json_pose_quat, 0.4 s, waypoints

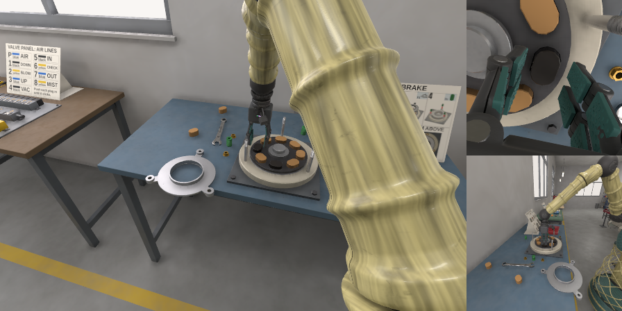R 817 -322 100, -1 -1 -100, 51 86 -1, 48. Base. Camera 133 -23 609, 75 -22 -62, -28 -96 0
{"arm": {"position": [0.817, -0.322, 0.100], "rotation": [0.002, -0.265, -0.964, 0.004], "gripper": 0.048}, "base": [0.000, 0.000, 0.000]}

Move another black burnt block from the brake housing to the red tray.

{"arm": {"position": [0.817, -0.321, 0.075], "rotation": [0.001, -0.264, -0.965, 0.002]}}
